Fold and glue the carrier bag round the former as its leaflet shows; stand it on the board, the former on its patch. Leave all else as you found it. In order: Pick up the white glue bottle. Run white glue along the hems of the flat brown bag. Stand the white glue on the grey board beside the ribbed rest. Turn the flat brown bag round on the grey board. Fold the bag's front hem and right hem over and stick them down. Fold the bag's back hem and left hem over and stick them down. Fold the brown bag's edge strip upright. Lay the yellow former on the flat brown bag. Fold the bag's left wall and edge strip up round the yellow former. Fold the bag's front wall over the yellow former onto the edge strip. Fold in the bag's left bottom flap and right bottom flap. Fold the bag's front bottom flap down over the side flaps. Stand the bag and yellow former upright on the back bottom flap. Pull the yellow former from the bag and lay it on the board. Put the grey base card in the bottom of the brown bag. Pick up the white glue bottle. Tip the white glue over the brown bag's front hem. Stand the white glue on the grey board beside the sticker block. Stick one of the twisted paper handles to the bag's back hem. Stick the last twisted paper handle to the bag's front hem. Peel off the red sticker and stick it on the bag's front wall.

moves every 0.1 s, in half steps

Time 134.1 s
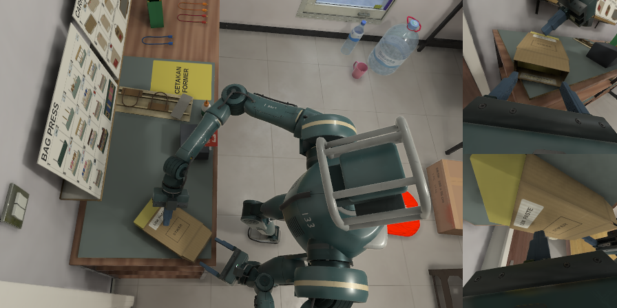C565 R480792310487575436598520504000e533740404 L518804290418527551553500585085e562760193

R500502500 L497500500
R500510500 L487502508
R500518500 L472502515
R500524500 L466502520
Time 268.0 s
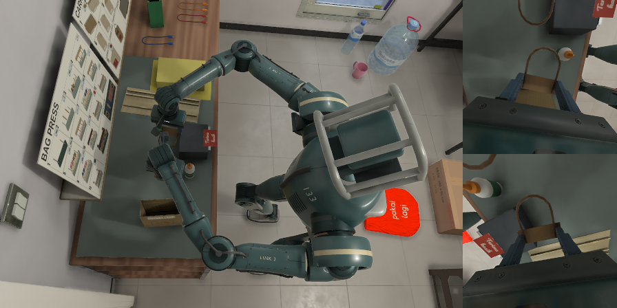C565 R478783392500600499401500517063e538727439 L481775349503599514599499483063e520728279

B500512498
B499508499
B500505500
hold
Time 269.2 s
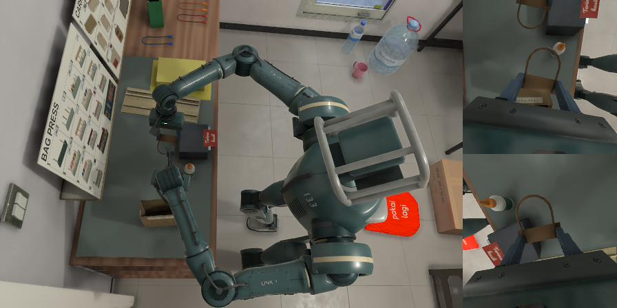C565 R477783385502598480401505513063e539729437 L486768339497594533599507487063e521730259

R493498458465494498500 L524466451537494504500
R494498452465494498500 L520472448537494504500
R496498446462494498500 L516480445538494502500
R496498443461494500500 L512484448538494502500
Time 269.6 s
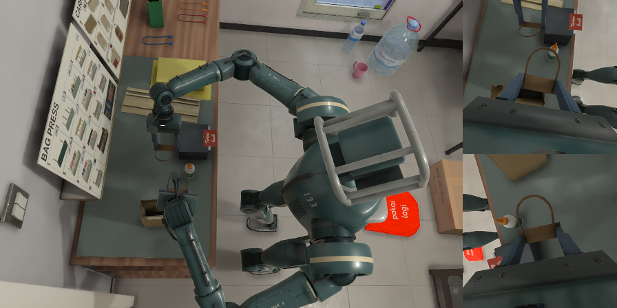C565 R476782375506589455401510506063e539734436 L490763328493582556599512495063e528737237

R494498442464496499500 L508490450538496502500
R494496439464496499500 L506494450537496499500
R495496441463496501500e495526487 L503498451537496499500e560534435
R496496439463494501500e496528485 L499502453537496499500
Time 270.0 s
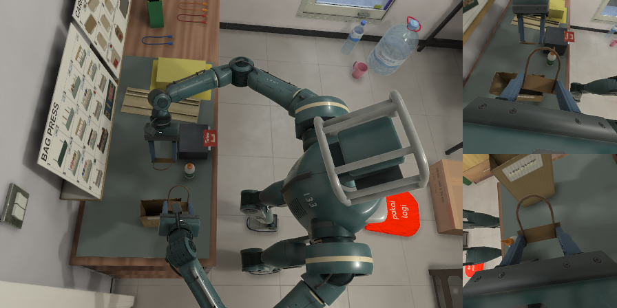C565 R475782362507574434401510501063e538740433 L491761318490564576599514502063e540745222

R497496442463496501500e495532482 L495506455537498499500
R498496440463496501500 L493510458537498499500
R496494443462498502500 L490512461538498498500
R497494444462496502500 L487516466537498496500
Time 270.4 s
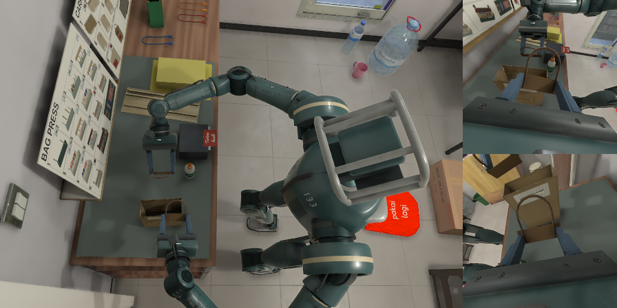C565 R474781350509554416401509495063e538747429 L489763309489542590599511507063e552753214

R498494450462498502500 L483518471537498496500
R499494453464498502500 L483522476537500496500
R499494456464498502500 L479524481537500496500
R500492458462500502500 L477526484537500496500
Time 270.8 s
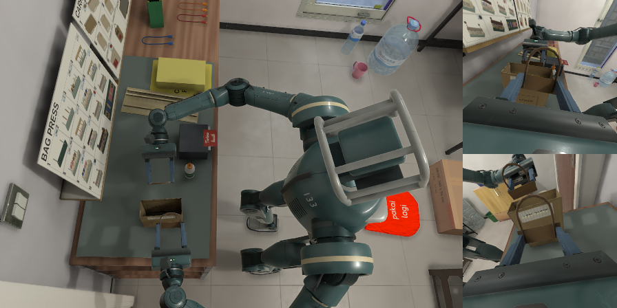C565 R474779340510530405401506492063e538756423 L485768304489517598599506510063e558764217

R501492464462500502500 L474530492537500496500
R501492471463500504500e505534472 L475532497537500496500
R502492477466500503500e505532472 L474530502535502495500
R503494482469500503500e509534470 L477528506532502496500
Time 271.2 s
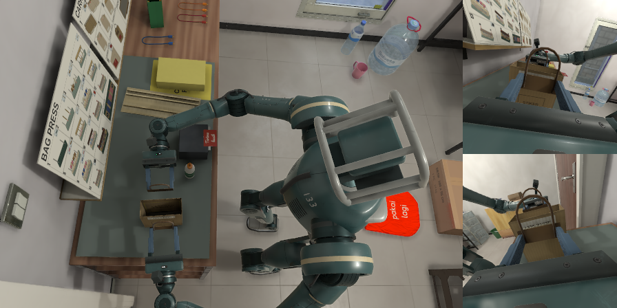C565 R474778335509505401400501491063e539764417 L480774303490491599599500510063e558774227

R502496490482500502500e506524477 L485516507
L495506504506500499500
hold
R500500500500500500500
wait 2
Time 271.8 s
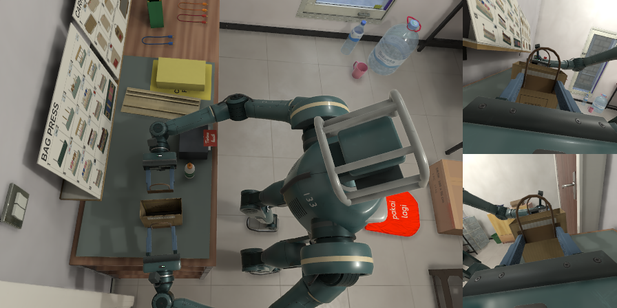C565 R474778334509500400400500491063e540767414 L479776304490486598599499510063e556777231

hold
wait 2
R503502485 L499500519
R505502472500502500500 L496500534500502500500
R506502467498504499500 L495498538500504500500
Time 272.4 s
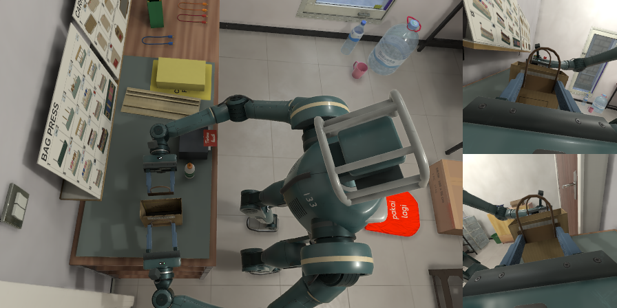C565 R475778331508500400400500492063e540768413 L479776307490486599600499510063e555777233

R504502473 L495498531
R503502478 L500500524
R501500484 L500500517
R501500491
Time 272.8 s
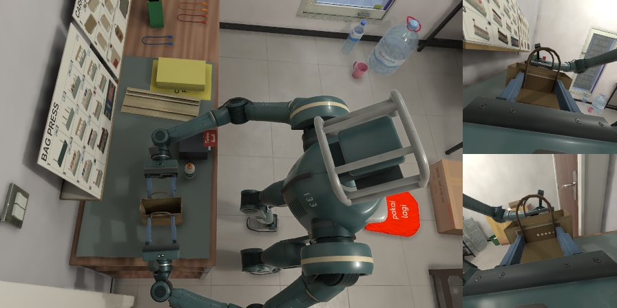C565 R476778327507499400400501493063e540769411 L478776312491486599600499509063e554777236

hold
R501500491 L501500508
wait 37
L500500507
R501500498 L500500503
R500500503 L502500497
hold
hold
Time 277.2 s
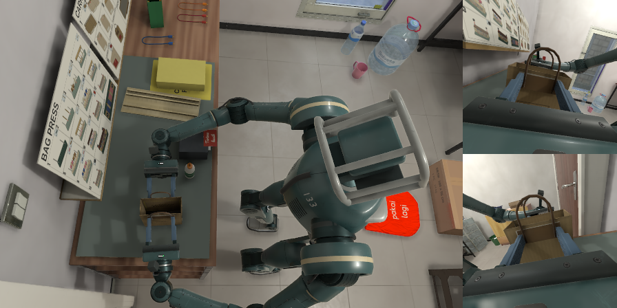C565 R476778327507499400400501493063e540769411 L478776312491486599600499509063e554777236

hold
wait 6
R501500496 L498500506
R501500491 L499500512
R502500490 L499500512
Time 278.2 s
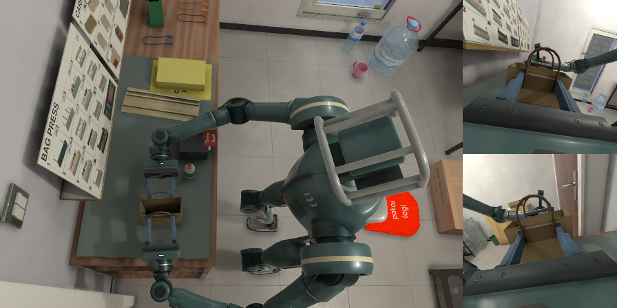C565 R475778327507499400400501493063e540769411 L478776312491486599600499509063e554778236

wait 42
R501500491 L500500507
R502500497 L502500501
R500500503 L502500497
R501500506 L501500496
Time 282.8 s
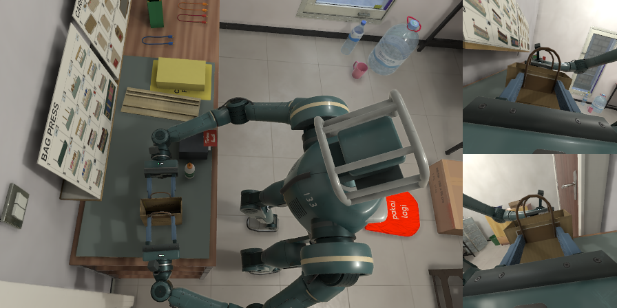C565 R476778327507499400400501493063e541770411 L478776312491486599600499509063e554778236

hold
R499500504
hold
hold
R500500503500500500506 L500500497500500500506
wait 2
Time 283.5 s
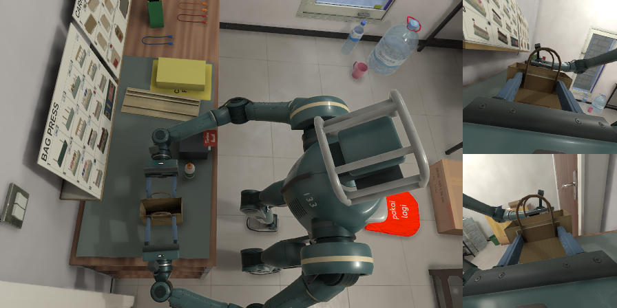C565 R476778328507499400400501493069e541770412 L478776312492486599600499508069e554778236

hold
R500500500500500500505 L498500499500500500505
hold
L500500500
hold
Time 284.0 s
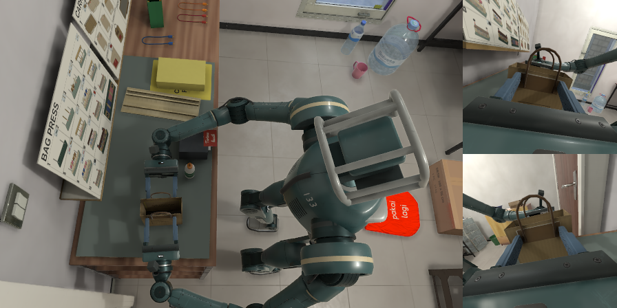C565 R476778328507499400400501493074e541770412 L478776312492486599600499508074e554778236

R500500500500500500505 L500500500500500500505
hold
hold
hold
R499500509 L501500491
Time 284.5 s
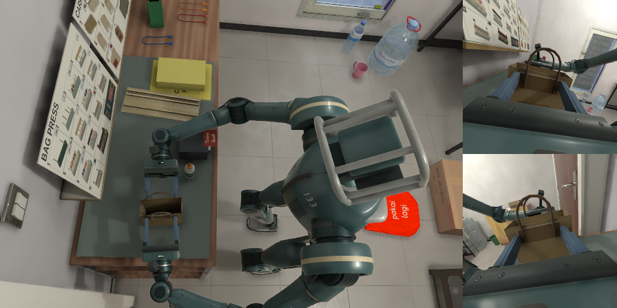C565 R476778328507499400400501493079e541770412 L478776312492486599600499508079e554778236

R497500522 L503500478
R496500534 L503500468
R498500538e502492521 L502500465
R499500529 L502500470e503490482
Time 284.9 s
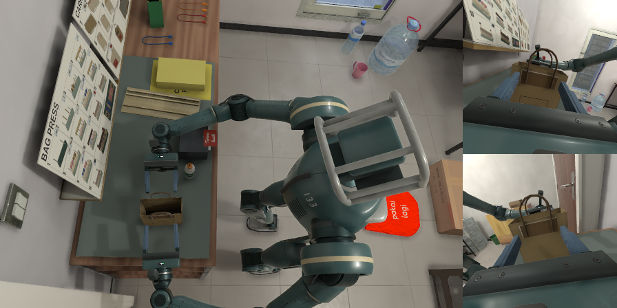C565 R475778334507499400400501493079e541769414 L478776305491486599600499509079e555777233

R500500514
hold
hold
hold
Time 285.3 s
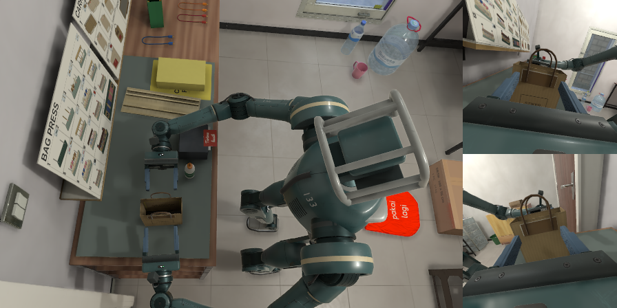C565 R475778335507499400400501493079e541768415 L479776304492486599600499508079e555776232

R495490504507502505500 L524466504495500511500
R490480510511506508500 L549432510491500520500
R493472520515508510500 L565414519488500528500
R497478525516508509492 L568418528487500530495
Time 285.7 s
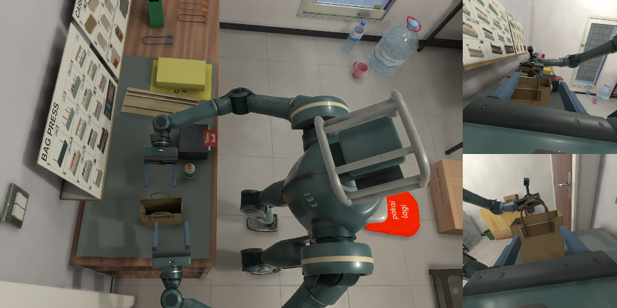C565 R474774338502508400400496497079e542766419 L488762307493492599599515508079e560774225

R499480533518508510500 L572424540485502531500
R503482541520508509479 L575430550486502534490
R510486548520508509500 L575442560488504535500
R514490554521510508484 L574454569486504537492
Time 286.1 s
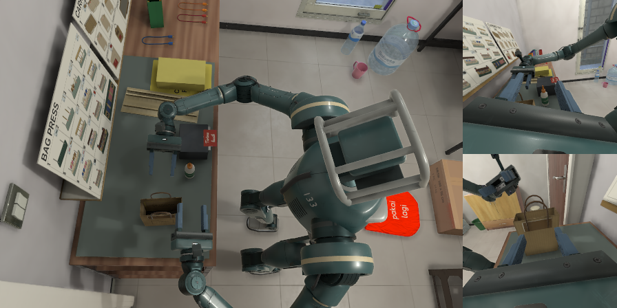C565 R475771347496522403401489502054e545760429 L504749318496501600592539504060e562769218

R518494559523510506500e534464560 L569468575486504537500
R521498561523510506483e535462558 L566480580486506537490
R524502563523508506500e540464555 L559494583486508537500e457484519
R526506564522508503484 L552504586488508538492
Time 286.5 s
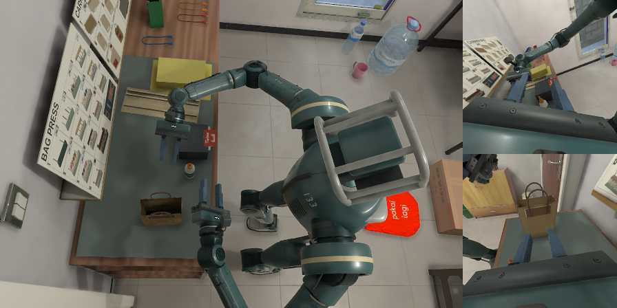C565 R479770360488537408402484507028e553753441 L517746335498510599578562495043e556766220

R529510564523510502500 L547514587488508538500
R530514562523510502485 L542524586489508536490
R530516562523510502500 L535536583489508536500
R529518559524510500487 L529546581489510536494
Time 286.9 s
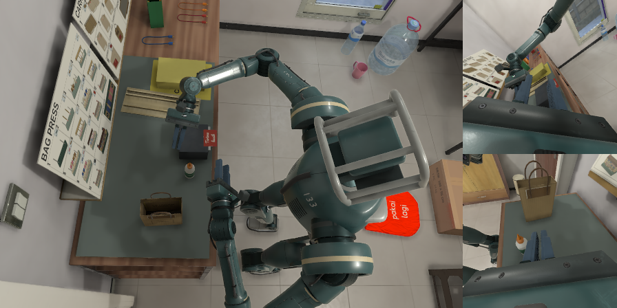C565 R485773373480552417402481511003e563746451 L525751353500518598558580485027e546766230

R531522556524510500500 L518554579488512538500
R531524553524510500500 L512562574488512538500
R530528551526510498500 L503570568489512536500
R531530546524510497500 L497578564490512535500e483510552
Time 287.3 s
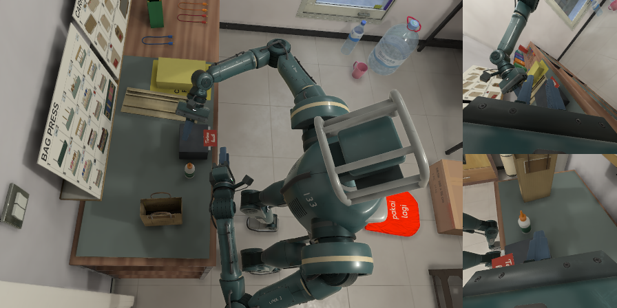C565 R491778384475566429403479515000e572740456 L527765369503526597534591475026e541770243

R530532541524510497500 L487586557492514536500
R526532536525510496500 L481590548492514536500
R522528528522510496500 L476584537493512531500
R519526521519508497500 L476574527493512527500
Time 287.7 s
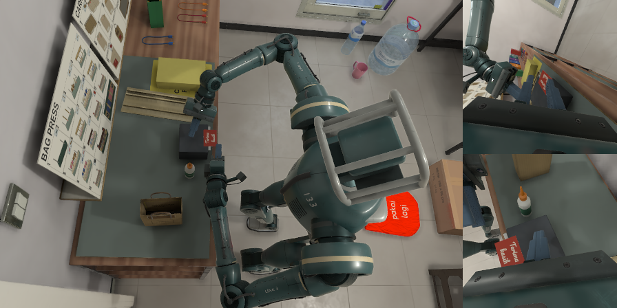C565 R497784391472577443404479519000e577736459 L523782378506532595508594468026e539771253

R515522513514506498500 L477560518495510521500
R510516510511506498500 L482546512497506515500
L491524506499504509500
L496508502
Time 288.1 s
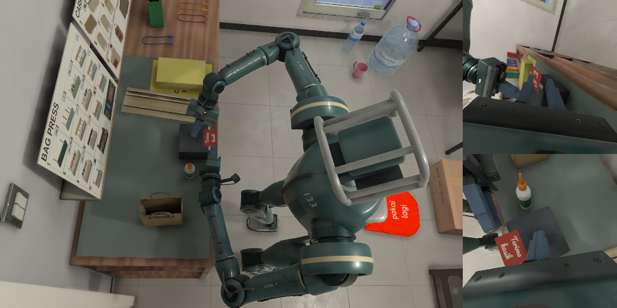C565 R499787393471581449404479520000e579735459 L520790380507534594498594466026e539773257

hold
hold
R501510498 L502504514500500500497
R502518497 L503510527500502500496
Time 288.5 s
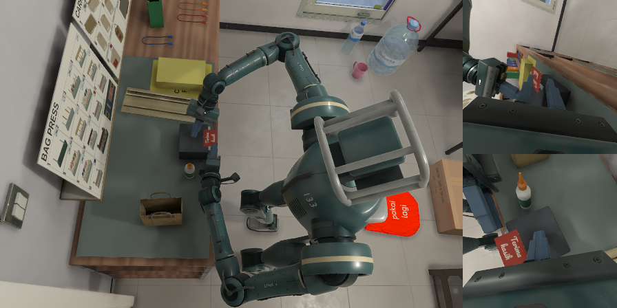C565 R499788392471581449404479520000e579735459 L520791382507534594498594466026e539773258

R502524497 L505514535
R502522497 L504514532500502500500
L503508519500502500500
R503510500
